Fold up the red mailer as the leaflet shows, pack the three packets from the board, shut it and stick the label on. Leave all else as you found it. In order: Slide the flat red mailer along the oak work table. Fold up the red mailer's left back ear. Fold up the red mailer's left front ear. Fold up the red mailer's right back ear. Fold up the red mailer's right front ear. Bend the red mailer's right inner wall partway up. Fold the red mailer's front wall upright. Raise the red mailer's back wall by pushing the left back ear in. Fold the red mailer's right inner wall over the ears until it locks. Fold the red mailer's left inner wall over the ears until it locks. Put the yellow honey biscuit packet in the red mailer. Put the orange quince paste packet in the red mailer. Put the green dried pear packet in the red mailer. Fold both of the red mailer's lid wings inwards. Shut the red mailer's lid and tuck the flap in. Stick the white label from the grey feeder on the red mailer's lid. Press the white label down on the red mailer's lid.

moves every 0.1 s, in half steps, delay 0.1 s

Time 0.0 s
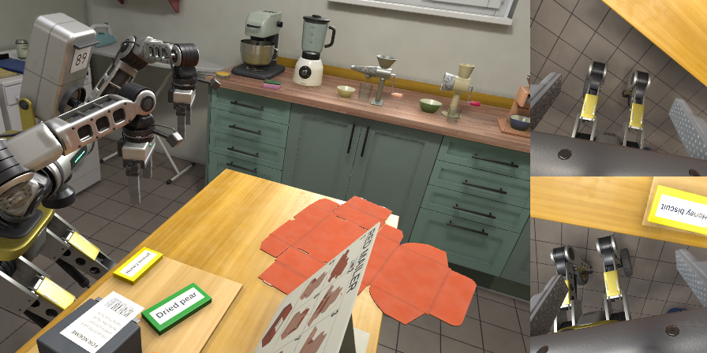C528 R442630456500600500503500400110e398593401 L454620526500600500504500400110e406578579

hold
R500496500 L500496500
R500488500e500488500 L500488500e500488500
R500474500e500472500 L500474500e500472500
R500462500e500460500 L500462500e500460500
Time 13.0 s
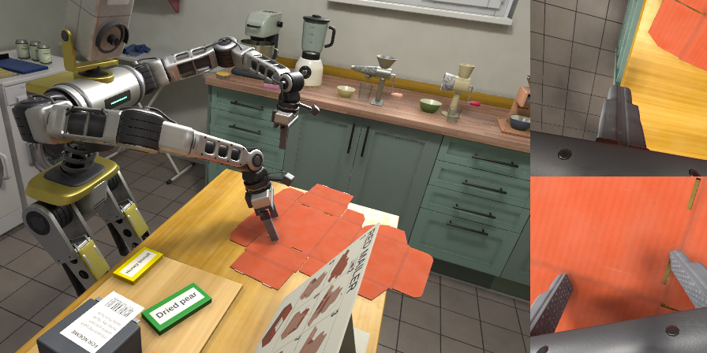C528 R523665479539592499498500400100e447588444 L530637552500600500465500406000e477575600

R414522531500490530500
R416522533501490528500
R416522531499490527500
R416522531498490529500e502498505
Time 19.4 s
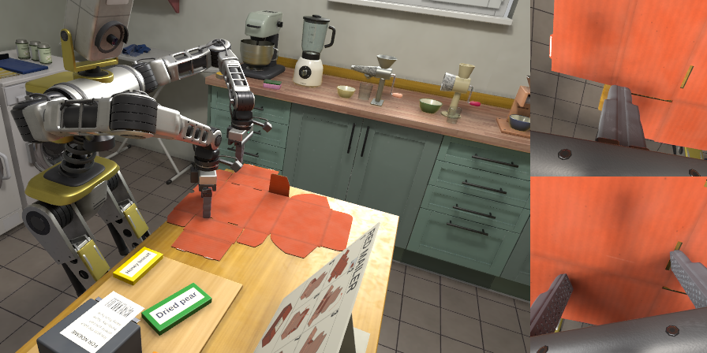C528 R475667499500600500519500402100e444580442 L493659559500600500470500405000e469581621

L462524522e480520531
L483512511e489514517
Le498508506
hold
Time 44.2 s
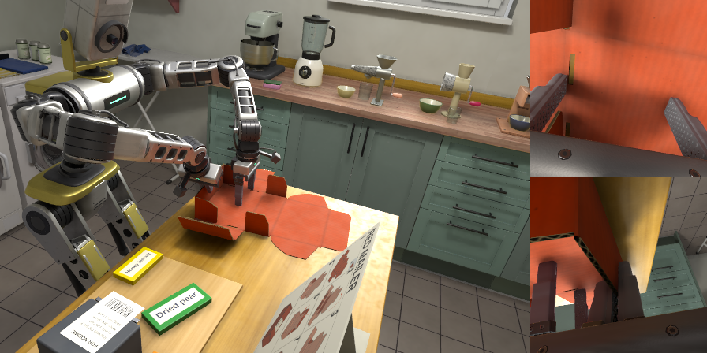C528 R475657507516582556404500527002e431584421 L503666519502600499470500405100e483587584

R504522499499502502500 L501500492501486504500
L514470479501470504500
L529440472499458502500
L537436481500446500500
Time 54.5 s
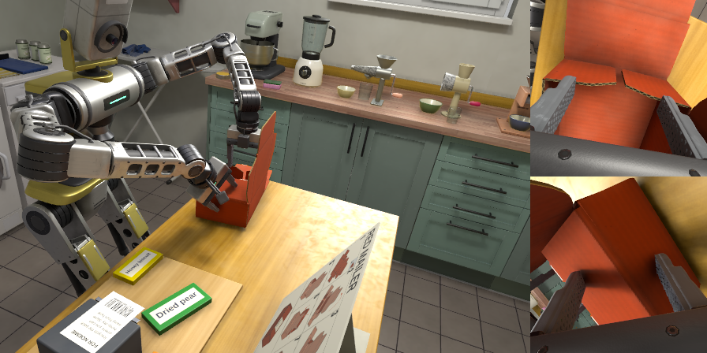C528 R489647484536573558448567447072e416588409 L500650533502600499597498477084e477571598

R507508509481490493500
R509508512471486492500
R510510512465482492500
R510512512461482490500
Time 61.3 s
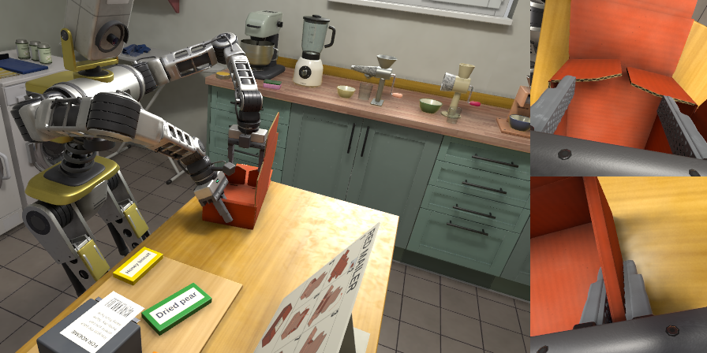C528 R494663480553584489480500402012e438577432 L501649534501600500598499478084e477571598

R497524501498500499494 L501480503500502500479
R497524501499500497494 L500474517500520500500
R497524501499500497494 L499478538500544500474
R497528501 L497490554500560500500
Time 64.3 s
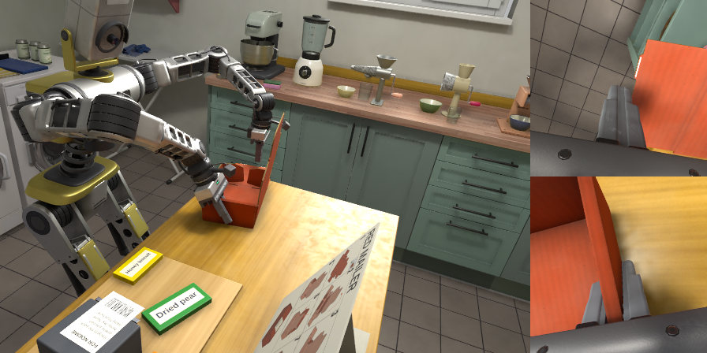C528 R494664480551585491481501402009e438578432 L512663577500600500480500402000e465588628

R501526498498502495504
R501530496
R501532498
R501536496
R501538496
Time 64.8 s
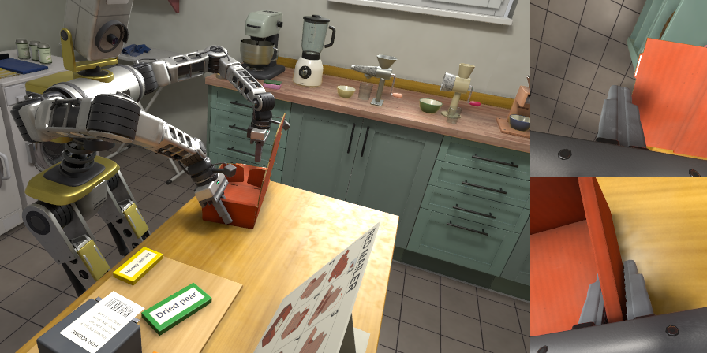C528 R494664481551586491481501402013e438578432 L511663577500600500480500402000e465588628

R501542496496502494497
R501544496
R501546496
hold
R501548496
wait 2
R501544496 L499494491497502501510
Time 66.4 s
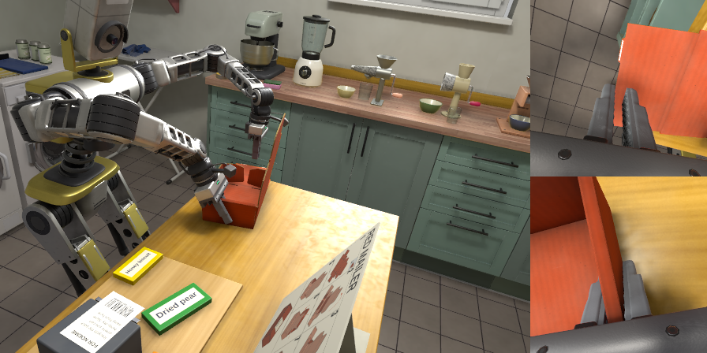C528 R494664481550586491481501402011e438578432 L509658573499600494478494403010e464587629

hold
R502506501
hold
L499498497500500500503
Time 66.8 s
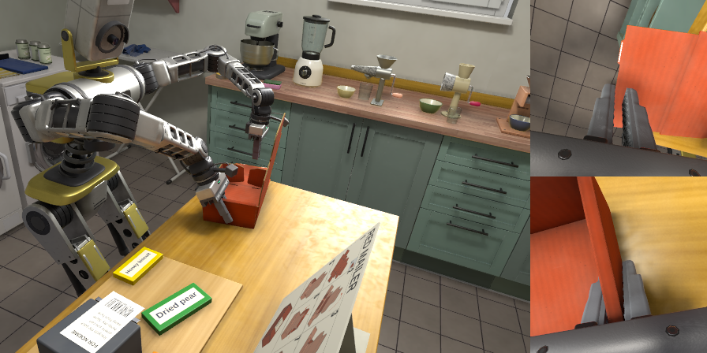C528 R494663480550586492481502402010e437578432 L509658573498600494478494403010e464587629

L493488489495502502500
L485474471488504504507
L470454447480506508500
L458444427473510509510
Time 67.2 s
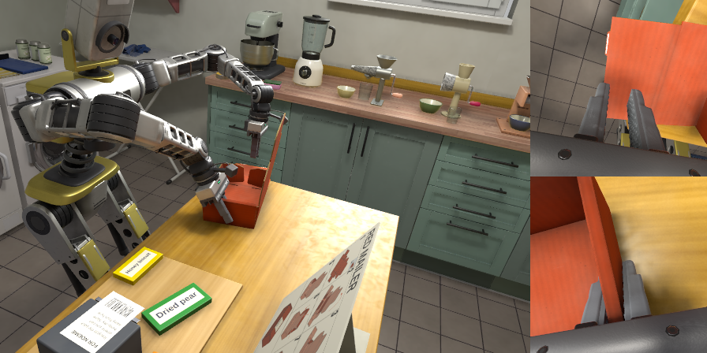C528 R494663480550586492481501402010e437578432 L507654569496599488476488404020e464587630

L452446415469514510500
L454460415469514510500e509494488
L466476435478512509500
L481486459485508505500
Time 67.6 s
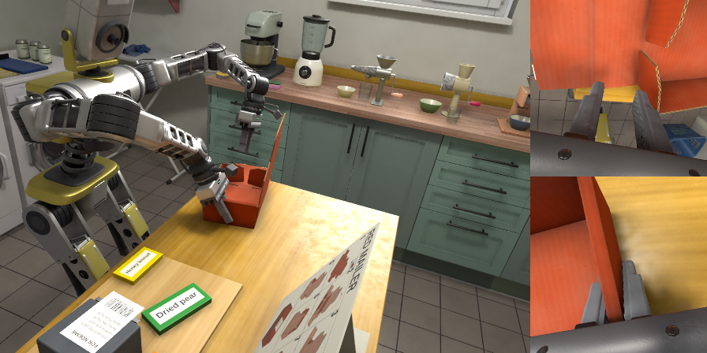C528 R494663480550586492481501402010e437578432 L497644551487594468469466411030e464586629

L492496482
L498500495
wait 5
L501500503
hold
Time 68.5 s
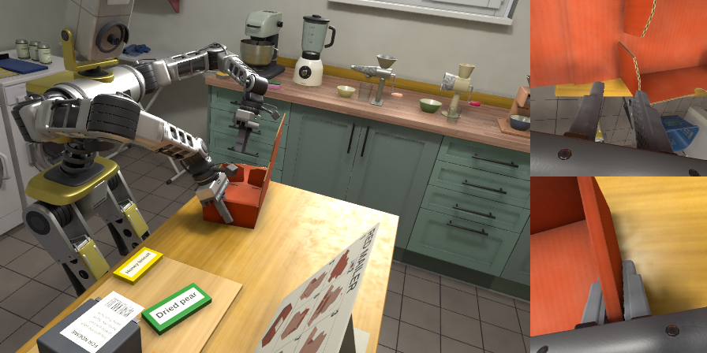C528 R494663480550586492481501402010e437578432 L495642548485592465468461414030e465586628

hold
L501502496504486501505
L505502491509470503515
L507500488512454507500
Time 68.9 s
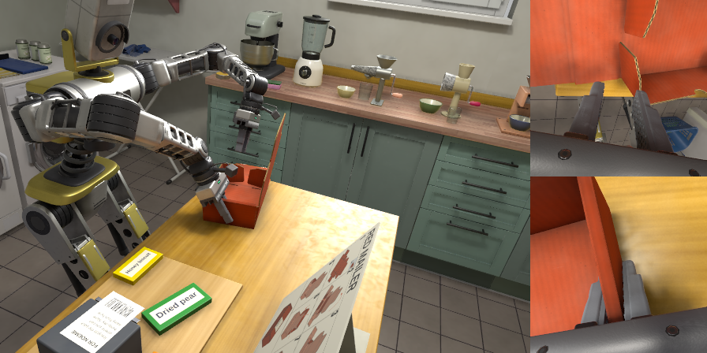C528 R494663480550586491481501402010e437578432 L496642548486593465471462412035e465585628

L507500486516442508510
L507500486518436509500e511470474
L508500484518434509510
L507500486518432509500
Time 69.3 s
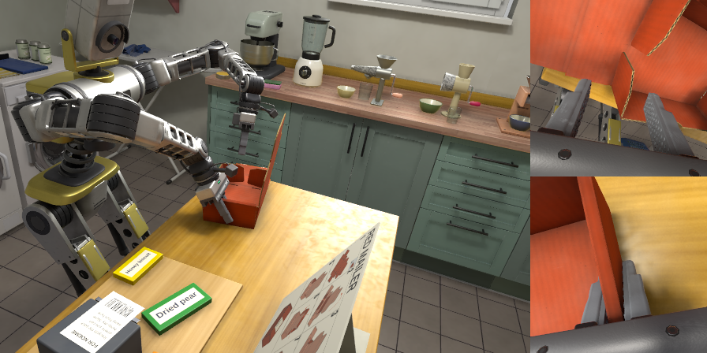C528 R494663480550586491481501402010e437578432 L497642545494596472510472404055e467581624

L507500486518432509509
L507500486518434509500
L507500486516434508511e514470454
L509502486516432508500e513468453
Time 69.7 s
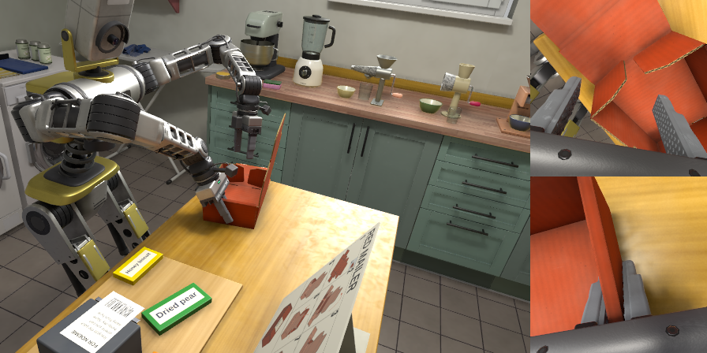C528 R494663480550586491481501402010e437578432 L498642542499599483556487418074e470575616

L510506484515432505510
L510512484513432505500
L510516484512434502505
L509522486510446502500
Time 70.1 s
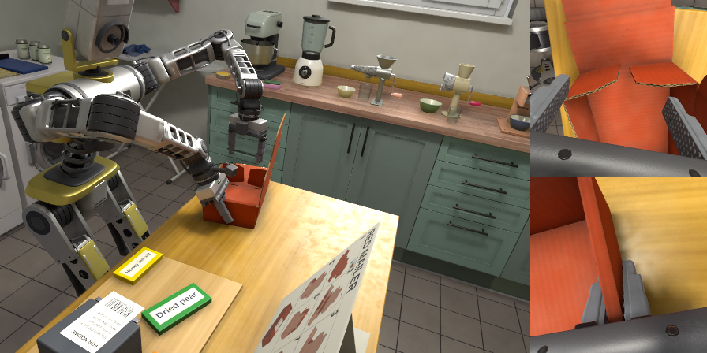C528 R494663480550586491481501402010e437578432 L500643539500600494589498455095e473570606

L508526490506462500500
L504526495504480501500
L503524499502494501492
L500520500
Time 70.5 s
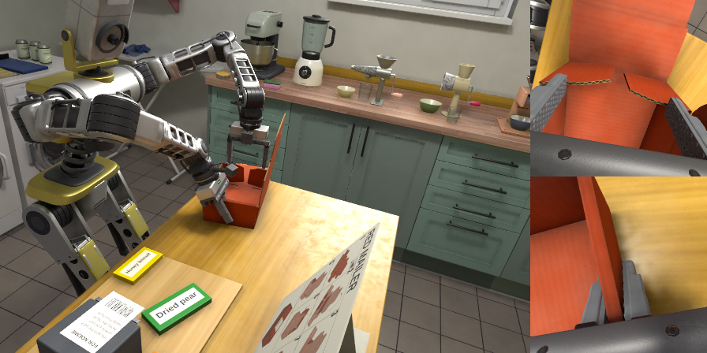C528 R494663480550586491481501402010e437578432 L502648536500600500599500484100e476570600

L499518502500500500490
L497522501
L499524502
L497528501
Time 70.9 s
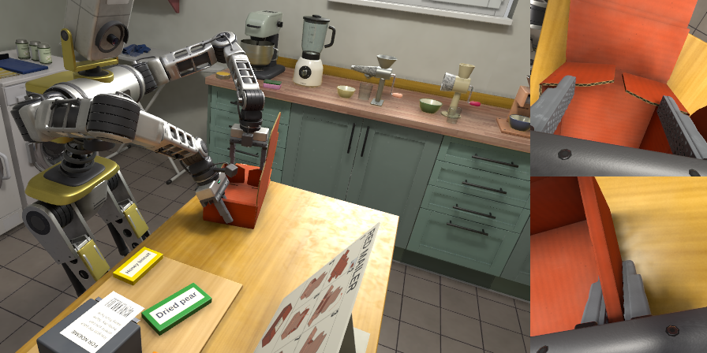C528 R494663480550586491481501402010e438578432 L502649536501600500599499484084e476571599

L497530501
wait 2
R499510497496500494500 L497530503501500503496
R498514495493502489500 L494530504
R497520497
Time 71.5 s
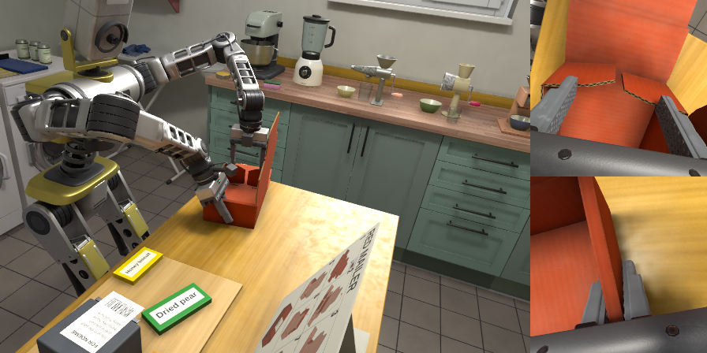C528 R495663480551585491481501402010e438578432 L502650536501600500599499484079e476571599

R497526497498502495500
R497530497
R497536497499500497503
R497538497
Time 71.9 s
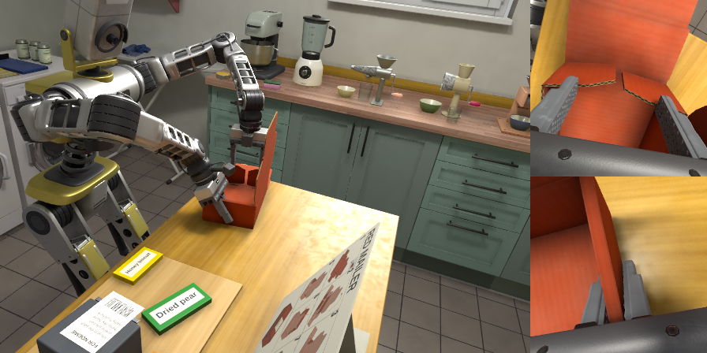C528 R494663480553584489480500402011e438578432 L502650536501600500599499484079e476571599

R498540495
R498542495
R499544496
R499546496
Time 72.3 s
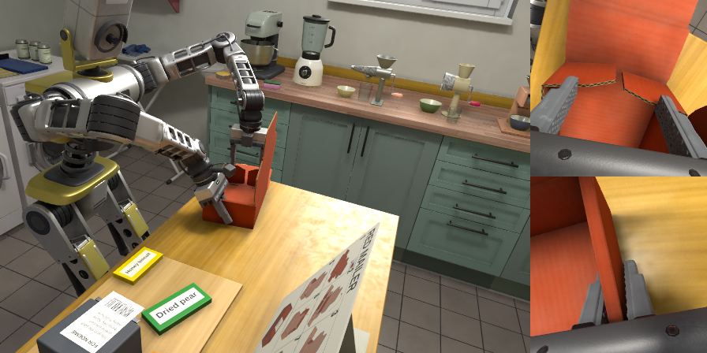C528 R494664480552585490480501402014e438579432 L502650536501600499599499484079e476571599

R499548496
R500548494
R500550494
R500548494
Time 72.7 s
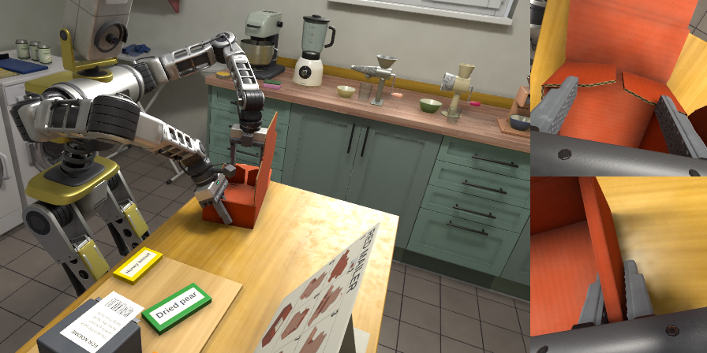C528 R494664481551585491480502402014e438579432 L502650536501600499599499484079e476571599

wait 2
R500542494 L496510505e497494501
R500536494495502492495 L495492507501504503485e492486505
R500532494 L496476518500522500500
R500526494495502490500 L497466531500540500478
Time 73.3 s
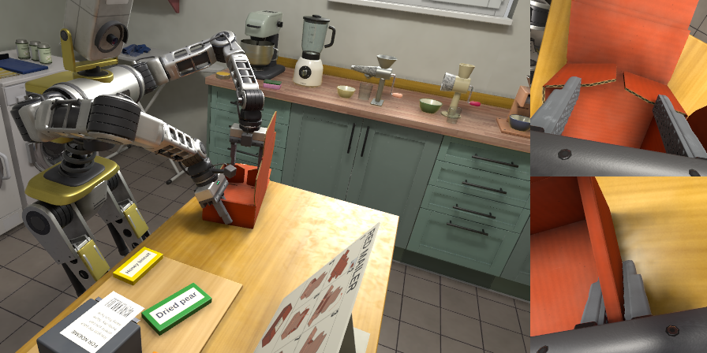C528 R494664481551586491480501402010e438579432 L501649537500600500599500483064e476570599

L496480545500556500500
L494498551500566500479
L494508553500570500500
L497512554500572500487e480516550
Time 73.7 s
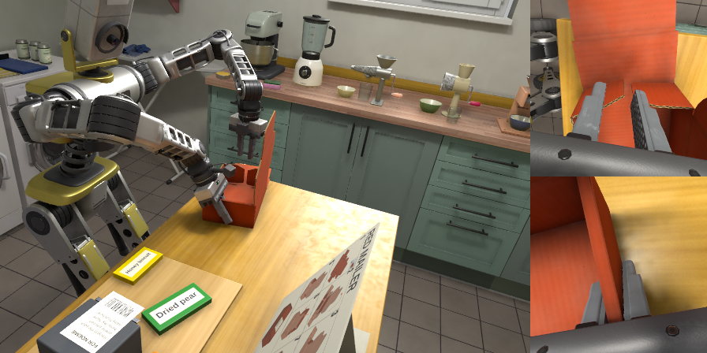C528 R494664481551585490480501402010e438579432 L500645546500600500585500447021e472571610

L500516558502572501500
L508522560502570501494
L518536562500568500500
L529546566500568500500e484550543
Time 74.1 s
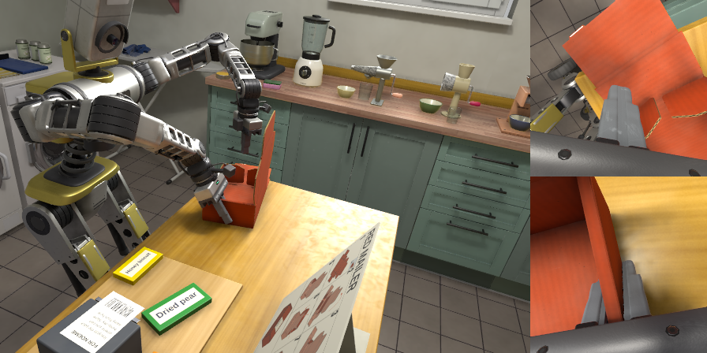C528 R494664481552585490480501402010e438579432 L500648558500600500547500412000e467576620

L539556569502568501500
L543560569502564501500
L536550553500550500500
L526534535500534500500
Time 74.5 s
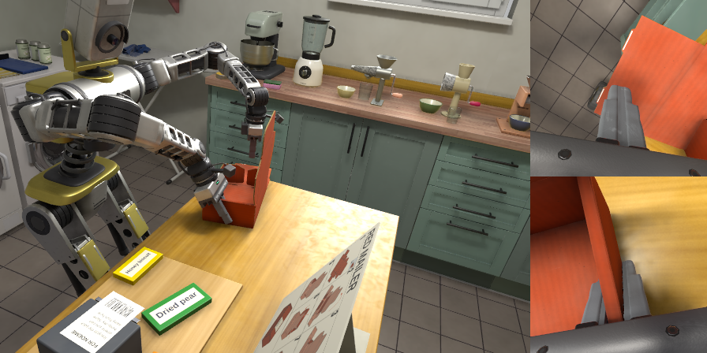C528 R494664481551585490480501402010e438578432 L507658573500600500500500400000e465585628

L513516517500518500500
L505506504
hold
hold
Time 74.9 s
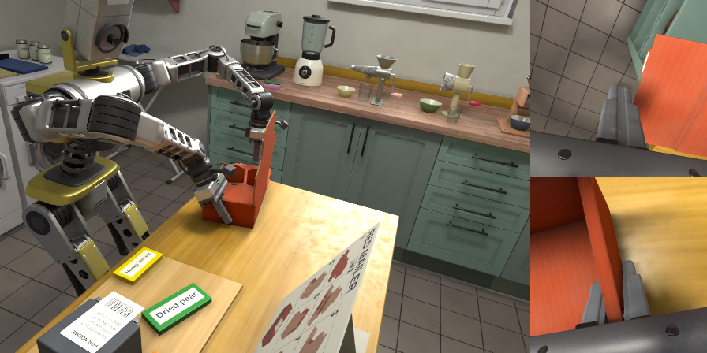C528 R494664481551585490480501402010e438579432 L510663578500600499484499401000e464588630

hold
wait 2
L503502497
hold
hold
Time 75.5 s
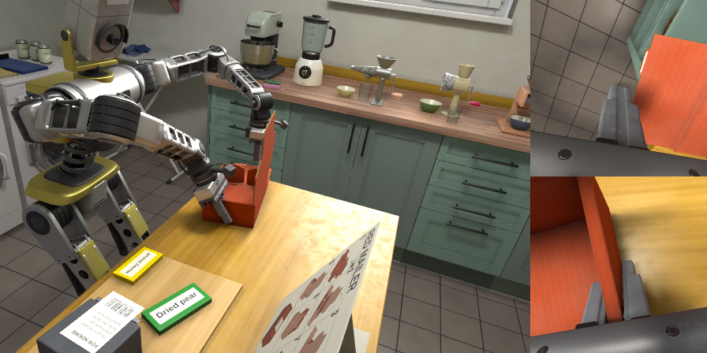C528 R494664481551585490480501402010e438579432 L510663578500600500484500401000e464588629

hold
L503512497
L503522497
L504526495502502501500
L504524495
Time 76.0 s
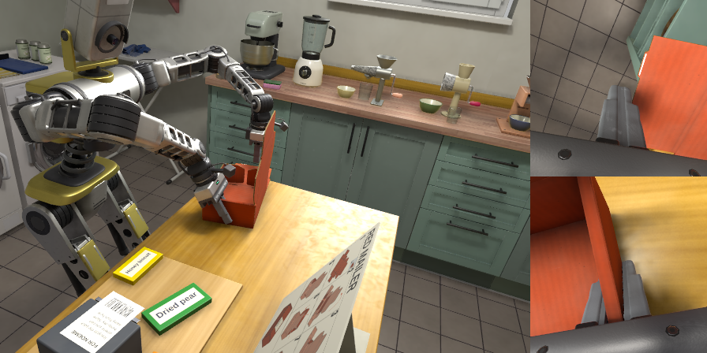C528 R494664481551585490480501402010e438579432 L510665577500600499484499401000e465588629

L503516491
L501506485
L501496485
L500492489
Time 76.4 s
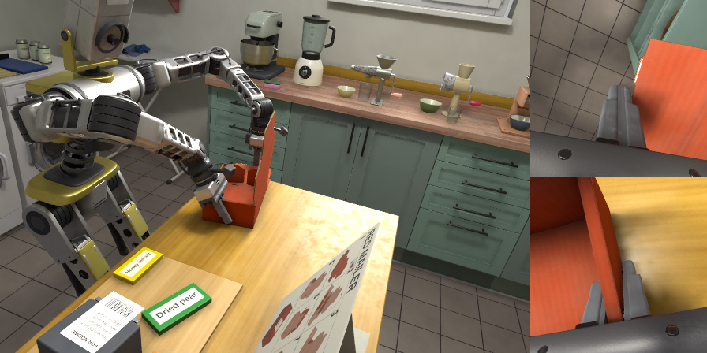C528 R494664481551585490480501402010e438578432 L510668575500600500483500401000e466589627

L500484489
L500474487
L499468485
L499464480
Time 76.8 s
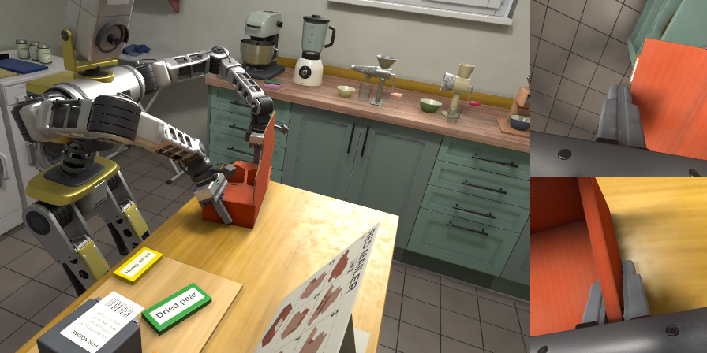C528 R494664480551585490480501402010e438578432 L510664575500600501483501401000e467588626

L496464475e499480496
L496466471
L495472466497502501500
L495478462493500502510
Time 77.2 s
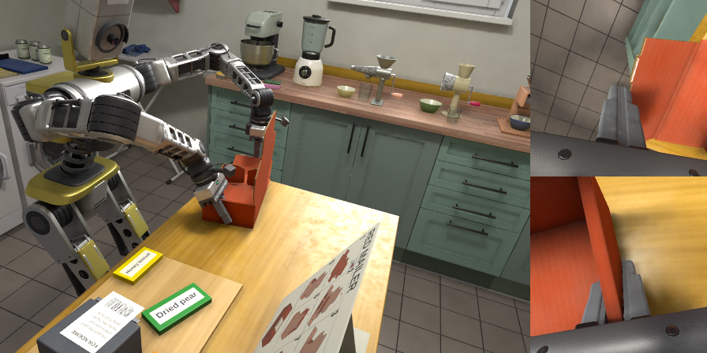C528 R494664480551585490480501402010e438578432 L510657571500600501483501401000e467584625

L495492462477500505508
L492508463461498507515
L497514478456490510500
L497514484457484512519
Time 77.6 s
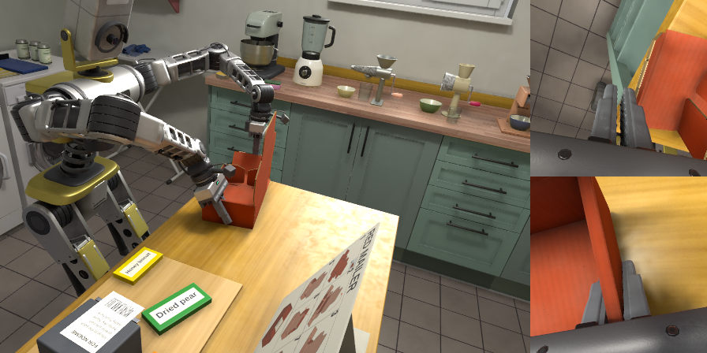C528 R494664480551586490480501402010e438578432 L509654565498599487484486402015e466586627

L500510487461480514500
L502508488464476512512
L502504488464472511500
L501502485466472511513
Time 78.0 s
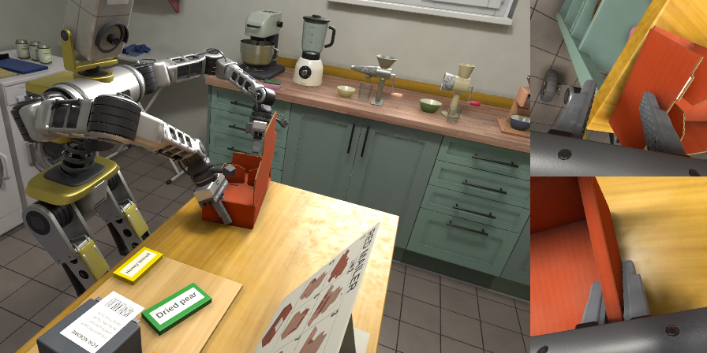C528 R494664480551586490479500402010e438578432 L508656562493590458500457409045e460592634

L500500481467472514500
L498500476466474518513
L496500469462478516500
L496500463462482512500e490516509
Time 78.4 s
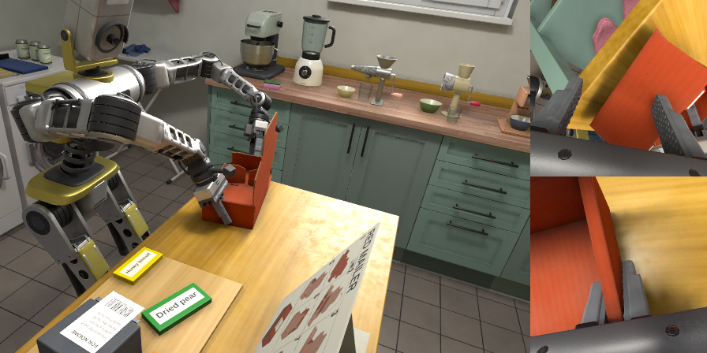C528 R494664480551586489478500402010e438578432 L507655558496576435522437425071e456597638

L495498454464486506500e497514503
L495496449470490502495e503510499
L495488449484494498500e506506494
L492480450499496497506
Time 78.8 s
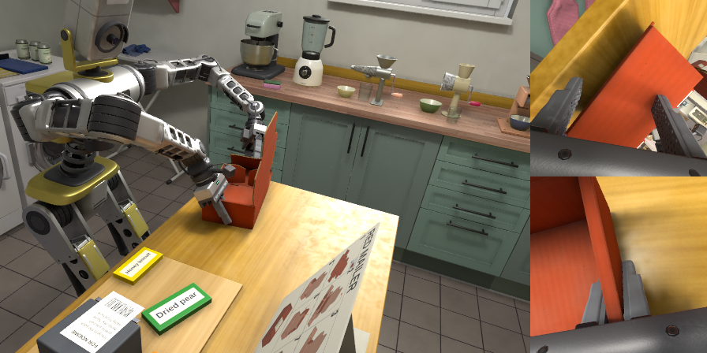C528 R494664480551586489479500402010e438578432 L506655549500556417533422447066e454600639

L494478453508496496500
L494478453514498497500
L494484453521500495500
L494488453525502490500
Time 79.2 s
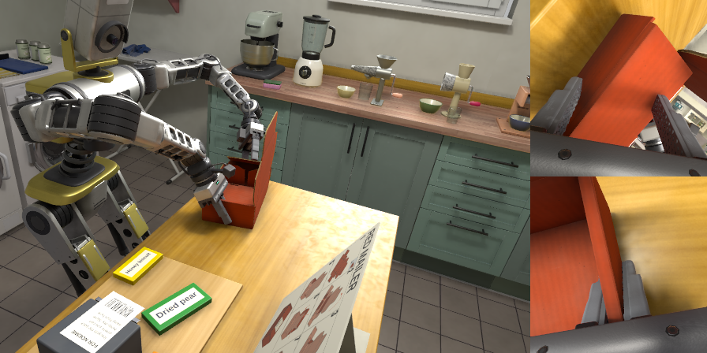C528 R494664480551585489479500402010e438578432 L504650540504559419532423445072e457597637

L495494460525502490500
L498498470520500490500e525452466
L502498484513500494500e514468479
Le505488493
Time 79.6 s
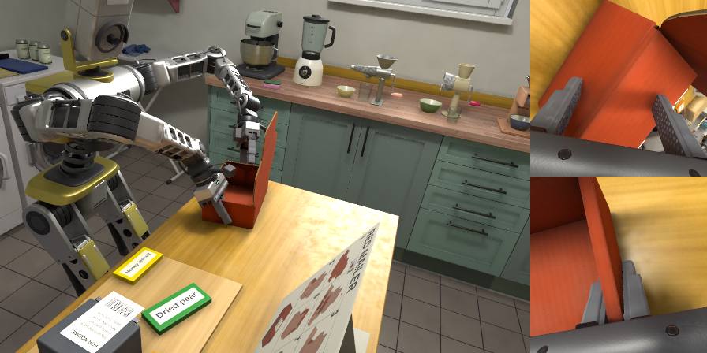C528 R494664480551585489479500402010e438578432 L502648531508571431526431432072e464588629

hold
hold
L502504494506504494497
L502506490516508485500e511484483
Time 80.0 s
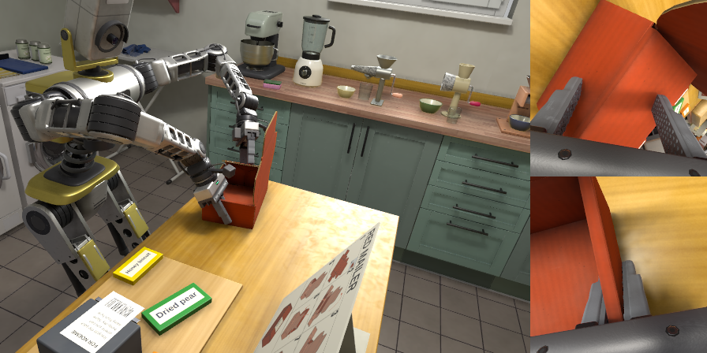C528 R494664480551585490479501402010e438578432 L502647531509573432525433431072e465586628

L500508487525514479500e519484471
L503510486530518477500
L503512486532518475500
L504514489532518475495e524484458
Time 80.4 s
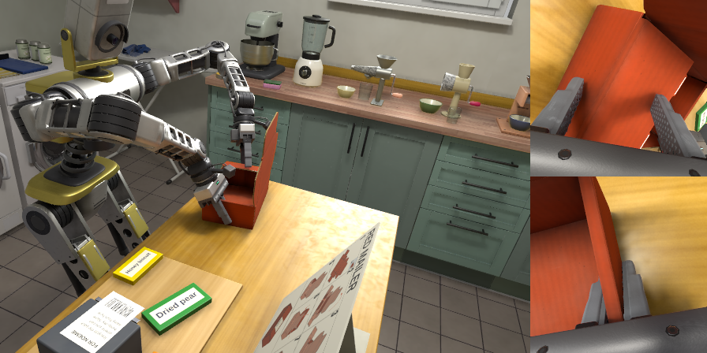C528 R494664480551586489478500402010e438578432 L502648530514582445510443418069e468582623

L505520493534516476500
L505524493535516474495
L506528496537514475500
L508534496536512477491
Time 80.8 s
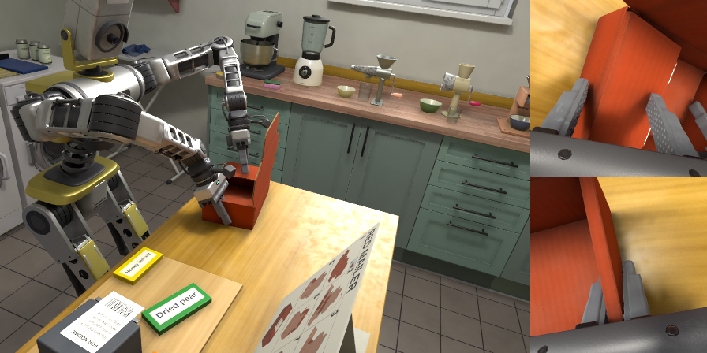C528 R494664480550586488478500403010e438578432 L502651529525591466491467406060e472576613

L508538503536508477500e524502439
L508544503537504479490e528516436
L509538512539500480500e523508432
L507534515538500484490e516500431
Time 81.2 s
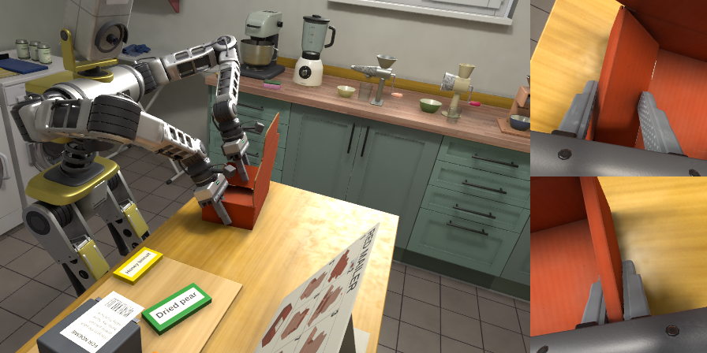C528 R494664480550586488478500402010e438578432 L503656530540591490482497402042e477574600

L507522517527500491500e510504461
L504522512516500497490e508514484
L504520512
L503520510501500503490
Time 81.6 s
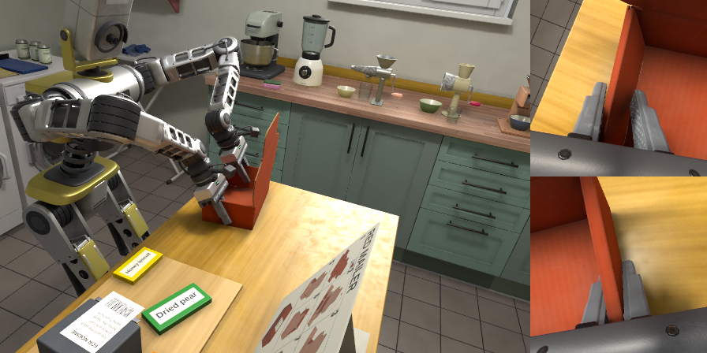C528 R494664479550586488478500402010e438578432 L505658533548587507482518403025e479574591

L503520510492498504500
L502520505485498505493
L501520503481498506500
L502518501479498505500
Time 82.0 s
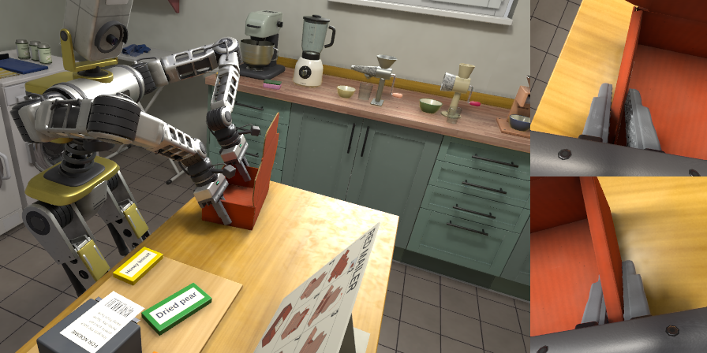C528 R494664479550586489478500402010e438578432 L505658534547588500481510402014e478575597

L501518503488498504500
hold
hold
L503512503501498503500
